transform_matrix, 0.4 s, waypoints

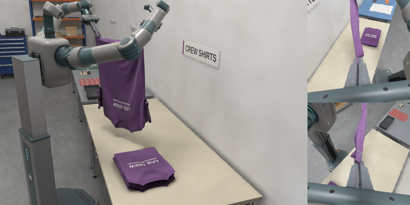R 448 -417 1522, -7 64 -76, 99 12 0, 4. L 398 -11 1524, 7 -64 -76, -99 -12 1, 3. Base. Camera -683 -1804 1750, 63 70 -33, 75 -67 1
right matrix: -0.091 0.993 -0.074 0.448 0.759 0.118 0.641 -0.417 0.645 0.002 -0.764 1.522; gripper: 0.004
left matrix: 0.093 -0.993 0.071 0.398 -0.758 -0.117 -0.641 -0.011 0.645 0.005 -0.764 1.524; gripper: 0.003
base: 0.000 0.000 0.000

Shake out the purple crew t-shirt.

right matrix: -0.081 0.994 -0.067 0.442 0.764 0.105 0.636 -0.424 0.640 0.000 -0.768 1.523; gripper: 0.005
left matrix: 0.084 -0.994 0.063 0.397 -0.760 -0.105 -0.642 -0.017 0.645 0.006 -0.764 1.525; gripper: 0.005
base: 0.000 0.000 0.008
